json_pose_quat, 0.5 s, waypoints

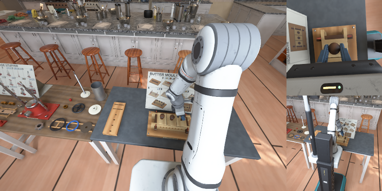R 439 -67 935, -2 -44 -90, -100 3 1, 30. Base. Camera 4 157 1563, 69 6 -72, 8 -100 0
{"arm": {"position": [0.439, -0.067, 0.935], "rotation": [0.162, 0.680, -0.698, 0.154], "gripper": 0.030}, "base": [0.000, 0.000, 0.000]}

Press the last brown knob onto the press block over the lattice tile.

{"arm": {"position": [0.438, -0.064, 0.929], "gripper": 0.001}}
